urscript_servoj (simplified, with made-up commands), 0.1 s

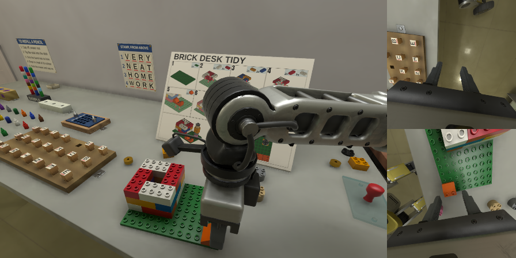R joints 94 25 -80 122 -81 97 22, 308 -43 49, 1 0 -100, 97 -24 0, 50. L joints 128 81 -103 112 -75 110 -86, 340 380 122, 0 0 -100, -87 50 0, 44. Torso joints 217. Base. Head 0 30. Camera 131 0 336, 87 0 -50, 0 -100 0
right: servoj([1.6492, 0.4336, -1.4020, 2.1264, -1.4086, 1.6995, 0.3848])
right: rq_move(139)
left: servoj([2.2289, 1.4082, -1.8025, 1.9616, -1.3040, 1.9180, -1.5053])
left: rq_move(153)
set_torso([0.217])
set_base([0.000, 0.000, 0.0000])
set_head([0.0004, 0.5235])

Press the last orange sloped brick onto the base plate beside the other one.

right: servoj([1.6943, 0.5806, -1.3354, 2.1505, -1.3344, 1.7566, 0.3561])
left: servoj([2.2290, 1.4068, -1.8024, 1.9619, -1.3036, 1.9181, -1.5039])
set_base([0.000, 0.000, -0.0004])
set_head([-0.0021, 0.5230])
